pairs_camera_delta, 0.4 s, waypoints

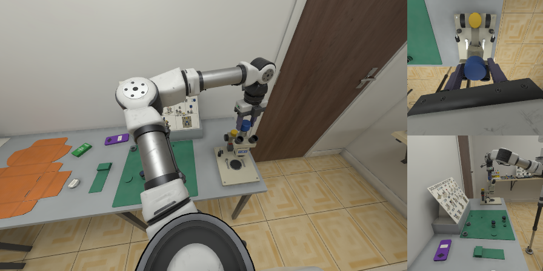R 178 -43 581, 0 71 71, 93 -25 26, 55. Base. Camera 679, 0 -70 -72

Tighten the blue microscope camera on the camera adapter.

position x=+0 y=+0 z=+0 rotation rx=+0.1 ry=-8.3 rz=-8.6 | base forward=+0 left=+0 turn_left=+0.0
